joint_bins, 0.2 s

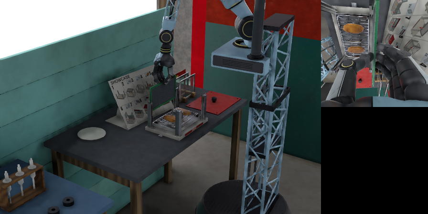R joints -31 35 -4 134 1 8 33, 479 203 259, 7 -1 -100, 99 -11 7, 0, tips 0 -12 175, 30 11 178, 0 11 178, -30 11 178. Torso joints 793. Base. Camera -816 2552 1275, 45 -80 -40, -87 -49 0

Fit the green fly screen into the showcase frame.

130 143 129 125 129 116 127 0 128 128 128 128 128 128 128 128 128 128 128 128 128 128 128 128
